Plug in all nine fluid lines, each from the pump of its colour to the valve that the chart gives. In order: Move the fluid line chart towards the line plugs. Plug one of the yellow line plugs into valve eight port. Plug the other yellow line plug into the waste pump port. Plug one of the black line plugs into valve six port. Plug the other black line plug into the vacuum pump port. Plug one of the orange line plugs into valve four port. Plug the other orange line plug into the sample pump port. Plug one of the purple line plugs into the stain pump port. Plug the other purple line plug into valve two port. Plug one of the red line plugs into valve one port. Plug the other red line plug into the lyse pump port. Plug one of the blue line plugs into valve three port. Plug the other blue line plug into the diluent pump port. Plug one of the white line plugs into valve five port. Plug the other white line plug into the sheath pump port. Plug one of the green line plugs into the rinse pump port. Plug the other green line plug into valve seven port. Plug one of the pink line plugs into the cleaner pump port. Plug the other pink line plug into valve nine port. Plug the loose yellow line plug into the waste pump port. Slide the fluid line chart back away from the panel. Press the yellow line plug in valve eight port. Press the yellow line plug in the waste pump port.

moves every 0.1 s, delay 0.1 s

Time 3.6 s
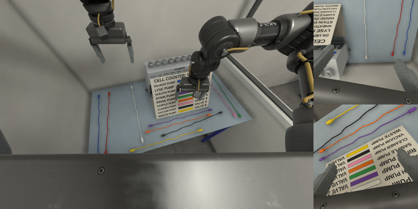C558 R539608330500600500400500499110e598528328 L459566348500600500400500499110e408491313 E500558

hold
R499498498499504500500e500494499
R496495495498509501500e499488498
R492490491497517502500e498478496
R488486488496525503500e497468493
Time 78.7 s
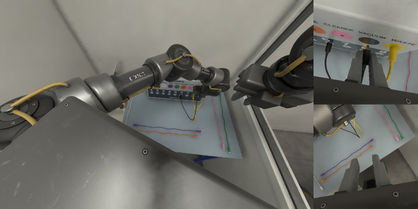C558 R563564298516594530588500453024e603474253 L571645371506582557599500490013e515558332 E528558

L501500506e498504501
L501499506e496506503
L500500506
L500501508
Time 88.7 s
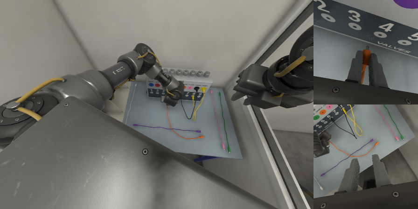C558 R563564298516594530588500453024e603474253 L521669373501581558600501496012e482569354 E528558

L503499504501503499500
L500500500
hold
hold
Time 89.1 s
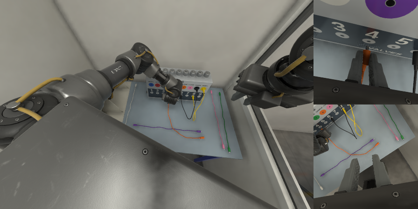C558 R563564298516594530588500453024e603474253 L524668376506580560599500489012e480568355 E528558

hold
hold
hold
hold
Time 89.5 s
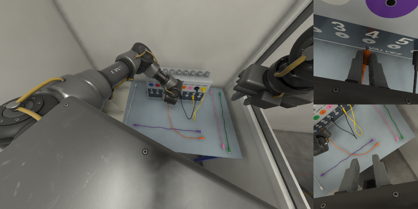C558 R563564298516594530588500453024e603474253 L524668376506580560599500489012e480568355 E528558

hold
L500499502
L500499504e494503502
L500499506e491506502
L500500506e491506502
L500500506
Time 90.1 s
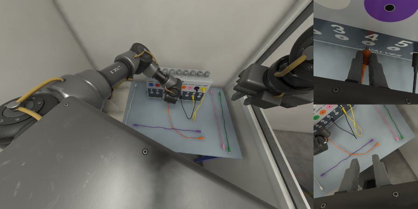C558 R563564298516594530588500453024e603474253 L524668377506580560599500490012e478569355 E528558

L500500505
L500500507
L501500508
L501500509
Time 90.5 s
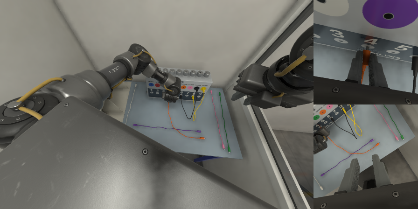C558 R563564298516594531588500453024e603474253 L524668379506580559599500489012e477570356 E528558

L501500510
L501500512
L501500514
L501501514
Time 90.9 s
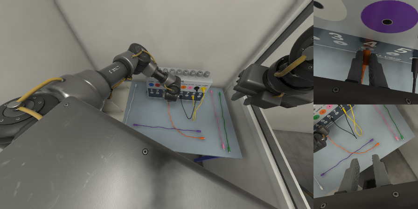C558 R563564298516594531588500453024e604474253 L524668381506581559599500489012e477569357 E528558

L501501513
L501501514
hold
L501503503500500500500
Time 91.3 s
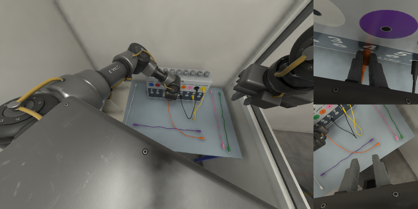C558 R563563298516594531588500453024e604474254 L525668382506581558599500489012e476569358 E528558

L500501503501500500500
hold
hold
hold
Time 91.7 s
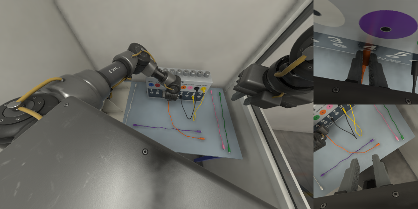C558 R563564298516594530588500453024e604474252 L524668380506581558599500489012e476569356 E528558

hold
L500501504502500499500
L500500501
L500500499
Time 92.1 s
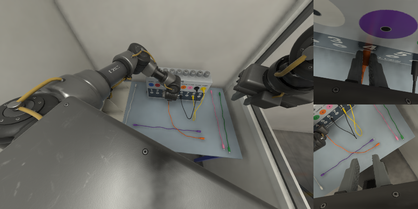C558 R563564298516594531588500453024e604474253 L524668381506581558599500489012e476569357 E528558

hold
hold
hold
hold
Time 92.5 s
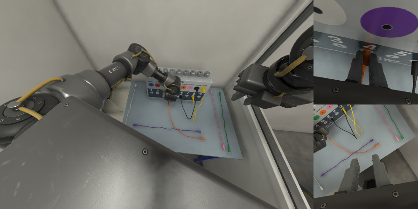C558 R563564298516594530588500453024e603474252 L524668380507580559599500489012e476570356 E528558

hold
L500500499500500500513
hold
hold
hold
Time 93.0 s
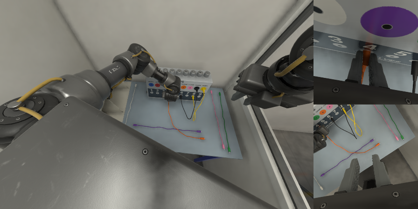C558 R563564298516594530588500453024e603474252 L524668380507580560599500489019e476570356 E528558

hold
hold
L499496497
L499490492
L501484485500503500500
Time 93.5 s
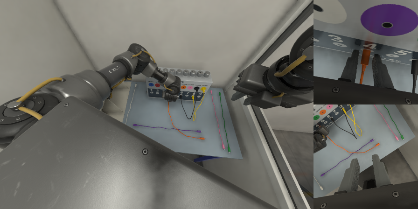C558 R563564298516594530588500453024e603474252 L524668380507580559599500489025e476570356 E528558

L505480478500509501500
L512478469500518501500
L518478458500526500500
L523480449500531499500e502481502
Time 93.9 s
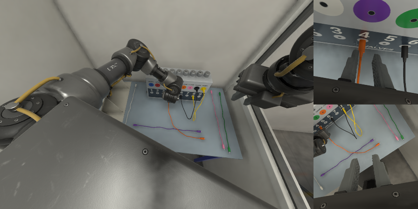C558 R563564298516594530588500453024e603474253 L526660372513580558597500478025e476565357 E528558

L525482445500532499500
L528485443500532500500
L531490441500531500500
L534497442500530500500
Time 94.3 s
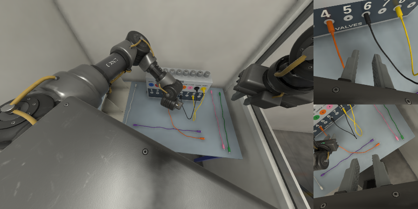C558 R563564298516594530588500453024e604474253 L536653351537580548579500439025e478559358 E528558

L537506444500529500500
L539516447500528501511
L541524451500526502500e519527485
L542530453500526502500e517534483
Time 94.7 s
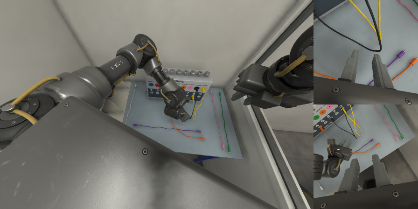C558 R563564298516594530588500453024e603474253 L550655329552580531550501413025e485561354 E528558

L541533455500526501500e518534480
L540536456500527501500e517535478
L538536458499527501500e517534476
L532533464499524500500e512533477
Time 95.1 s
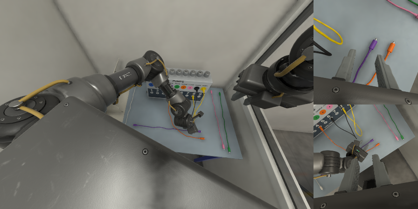C558 R563564298516594530588500453024e603474253 L566667311557582512517503401036e492574346 E528558

L524525473499518499500e509526481
L514515484500511499500e505515488
hold
L501502498
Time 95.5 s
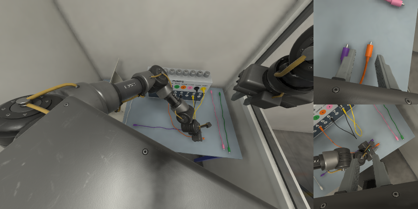C558 R563564298516594530588500453024e603474253 L575677300558582496491502400036e496584339 E528558

hold
hold
L505505499499500500485
L509510497498499501500
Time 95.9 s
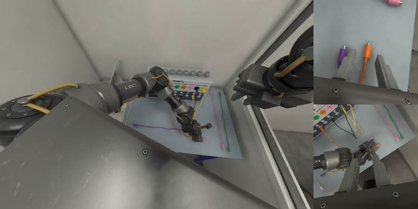C558 R563564298516594530588500453024e603474253 L576678299558582496490502401036e497585338 E528558

L510513496
L507511497e501513491
L503509498e495513495
L501506499e494512497
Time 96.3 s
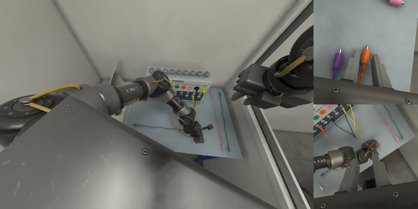C558 R563564298516594530588500453024e603474253 L579682298557582495491500400021e498588335 E528558

hold
L499501501
hold
L500500500500500500492
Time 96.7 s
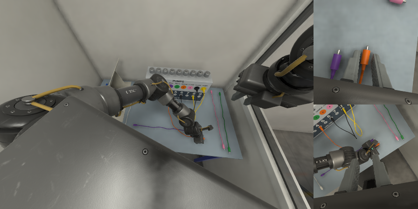C558 R563564298516594530588500453024e604474252 L580684298557582495491500400021e497591334 E528558

hold
L500500500
hold
L500501500
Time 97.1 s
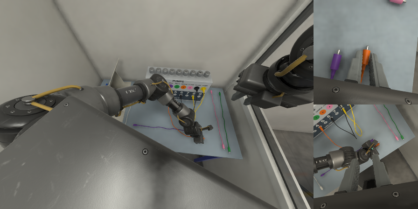C558 R563564298516594530588500453024e603474253 L579684298557582495491500400014e497591334 E528558

L500503500
L500504500
L500505500
hold
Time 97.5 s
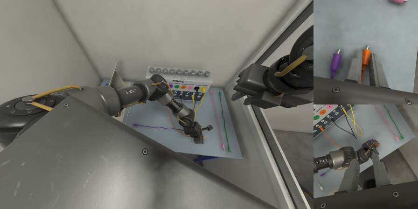C558 R563564298516594530588500453024e604474253 L579684298557582495491500400014e497592334 E528558

L500502500
L500502500
L500502500500500500493
L500502500500500500493
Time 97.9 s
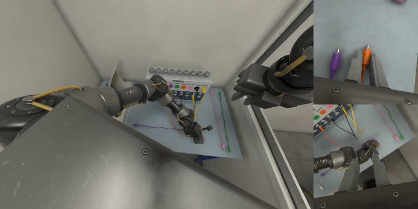C558 R563564298516594531588500453024e604474253 L580685298557582495491500400014e497592334 E528558

L500502500500500500493
hold
hold
hold
L500490502500496502500
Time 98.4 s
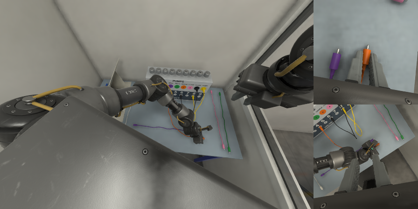C558 R563564298516594530588500453024e604474253 L579685298558582495491500400013e497592334 E528558

L498477506500491504500
L493460515500484504500
L486451524499479504500
L480448534499475503500
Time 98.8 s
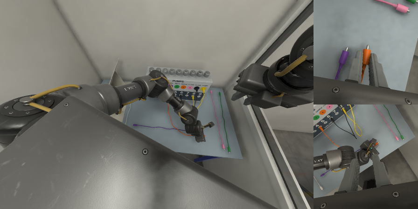C558 R563564298516594530588500453024e603474253 L577675302554584503506500400013e496588337 E528558

L476451541500475501500
L473456546501474500500
L473460549500474500500e486475519
L473463552500473500500
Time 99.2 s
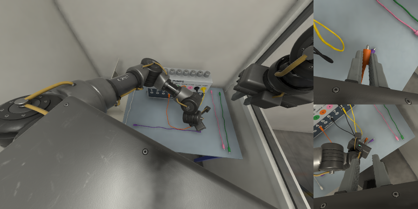C558 R563564298516594530588500453024e604474252 L568656317549585520539499408013e491579346 E528558

L473466555501472500500
L474472557501471500500e494472512
L475478560500469501500e501460510
L477487563500467501500e508453506
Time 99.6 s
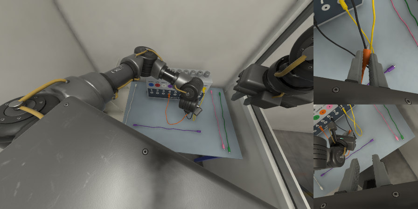C558 R563564298516594530588500453024e604474253 L557644339539584536570498428013e486569352 E528558

L480496564501466500500e509465502
L484504561502466500500e512481497
L487508556503467500500e517492492
L490506543504473500500
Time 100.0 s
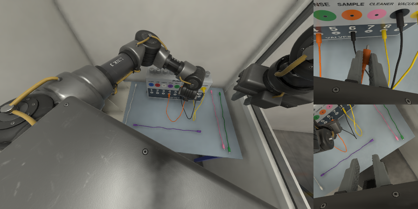C558 R563564298516594530588500453024e603474252 L550643363519584551594499466013e488556353 E528558

L493504529504480500500
L497502514502489500500
hold
hold
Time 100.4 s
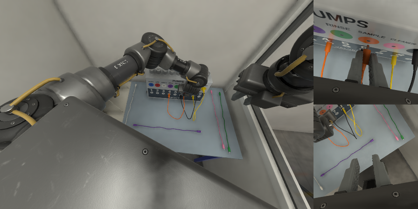C558 R563564298516594530588500453024e603474252 L548645373506582557599500490013e494557350 E528558

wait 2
L500500500
hold
L499499502
L499499504
L500499505
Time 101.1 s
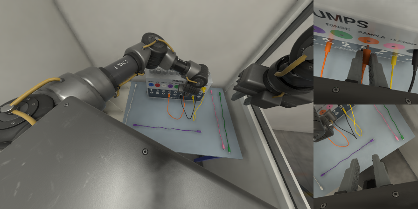C558 R563564298516594530588500453024e603474252 L548645374506582557599500490013e494557350 E528558

L501499506
L501500506
L500500506
L501500508
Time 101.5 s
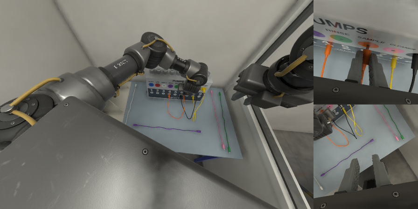C558 R563564298516594531588500453024e604474253 L548644376506582556599500490013e494556351 E528558

L501500509
L501500510
L501501511
L501501513
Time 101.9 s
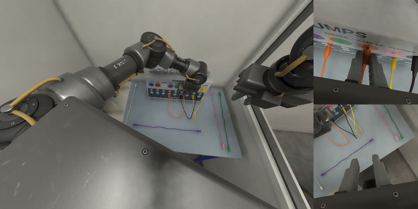C558 R563563298516594531588500453024e604474253 L548644377506583556599500489013e493556351 E528558

L501501514
L501500513
L501501515
hold
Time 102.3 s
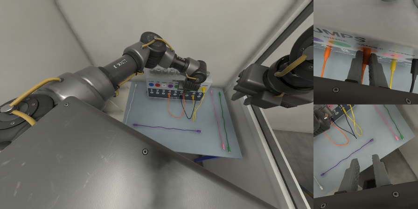C558 R563563298516594531588500453024e604474254 L548644379506583555599500489013e493556352 E528558

L500501503502500500500
hold
L500501503501500500500
hold
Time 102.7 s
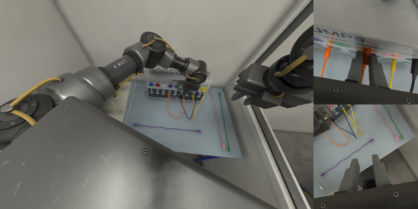C558 R563564298516594531588500453024e603474253 L548644378505583556599501489013e493556351 E528558

hold
hold
L500501501502500500500
L500501499
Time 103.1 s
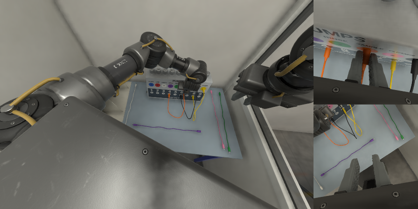C558 R563564298516594531588500453024e604474253 L548644378506583556599500489013e493556351 E528558

hold
hold
hold
hold
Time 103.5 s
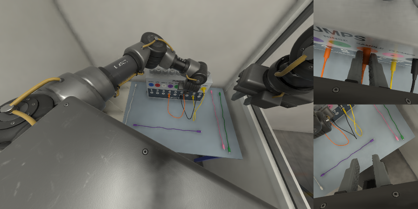C558 R563564298516594530588500453024e603474252 L548644377506582557599500489013e493557350 E528558

L500500499499500500512
hold
hold
hold
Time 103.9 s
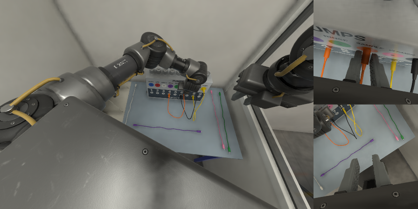C558 R563564298516594530588500453024e603474252 L548644377506582557599500489023e493556350 E528558

hold
hold
L499496497
L499490492e502491500
L502484487501503500500e504482500
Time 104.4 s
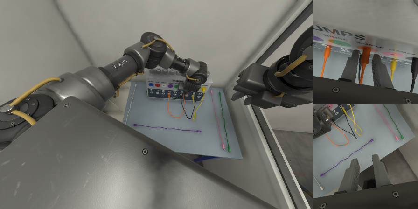C558 R563564298516594530588500453024e603474252 L548644377506582556599500489025e493556350 E528558

L508480484501509500500e503477501
L515483478501518500500e500478502
L522489469500526500500e496486504
L526497461499531500500e493497504
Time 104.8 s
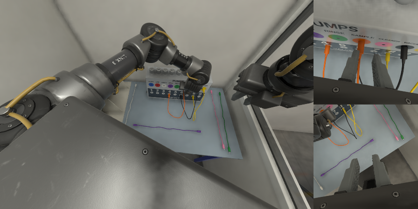C558 R563564298516594530588500453024e603474253 L551637371513582556597500478025e494549351 E528558

L526504457499532500500
L524511454500532499500
L522518452500532499500
L520523451501531499500
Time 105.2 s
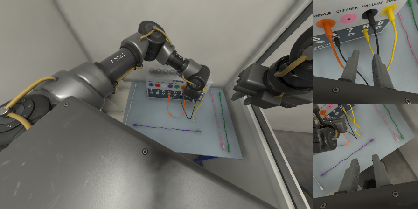C558 R563564298516594530588500453024e604474252 L561638354535582546579500439025e492549352 E528558

L517528451501530500500
L514534454501529500511
L512538458500528500500e502525495
L509542462500527500500
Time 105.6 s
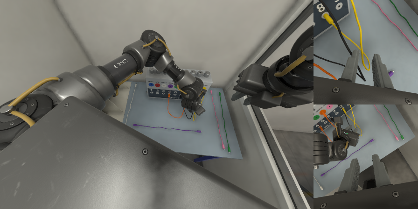C558 R563564298516594530588500453024e603474253 L568649336550581529549501413025e493556351 E528558

L508544463500527500500e497536494
L506545465500527500500e492545493
L505545467500527500500e490547491
L504539473500523500500e491541490
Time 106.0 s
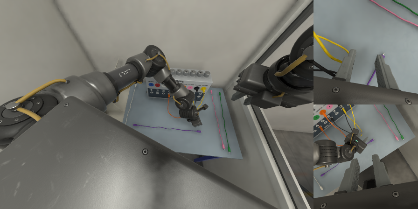C558 R563564298516594530588500453024e603474252 L571665321557582510515502401036e492569348 E528558

L502529480500517500500e494532490
L501518488499511500500
hold
hold
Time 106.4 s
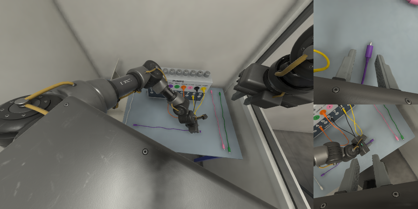C558 R563564298516594531588500453024e603474252 L572677313557582496490502401036e490582344 E528558

L500500500
hold
L501501500500500500486
L505506498
L509511496499499500500
L509514495
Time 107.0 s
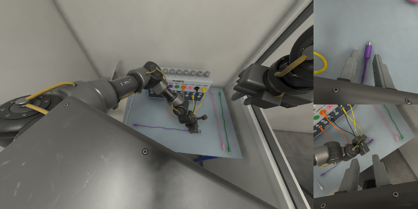C558 R563564298516594530588500453024e604474252 L573678312557582495488502401022e491583344 E528558

L507513497
L503510498
L501507499
L499505500
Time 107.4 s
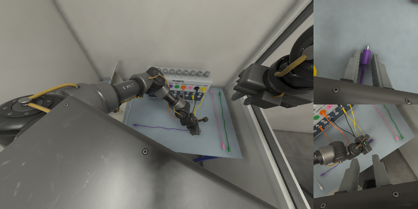C558 R563564298516594530588500453024e603474253 L576684311557582494489501401022e493587340 E528558

L500505500
hold
hold
L500502500500500500478
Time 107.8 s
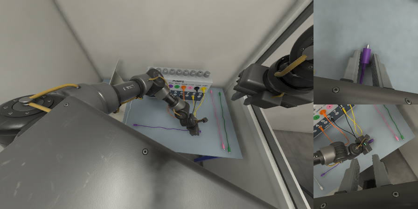C558 R563564298516594531588500453024e604474253 L576685311557582494489500401022e493588339 E528558

hold
hold
hold
hold
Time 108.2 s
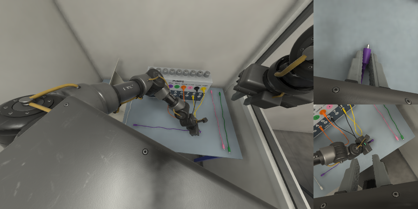C558 R563564298516594531588500453024e604474253 L576685310557582494489500401013e493588339 E528558

hold
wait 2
L500492503500495501500
L499480505500490502500
L495463510500484503500
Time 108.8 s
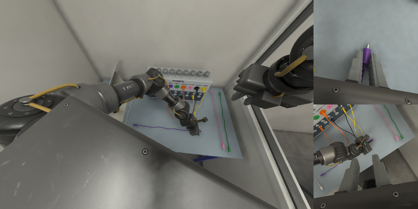C558 R563564298516594530588500453024e603474253 L576683311557582496493500400012e493588340 E528558

L488454516500479503500
L482448523500476501500
L477450527500476500500e487473519
L473452532500476499500e485472519
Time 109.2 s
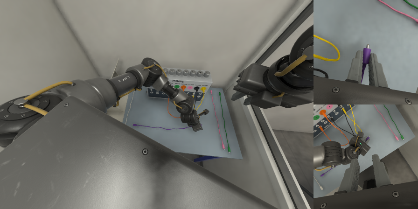C558 R563564298516594531588500453024e603474253 L570665318554583511521500402012e489579346 E528558

L471456536500477499500
L469461539500477500500
L467465541500477500500
L465470543500476501500
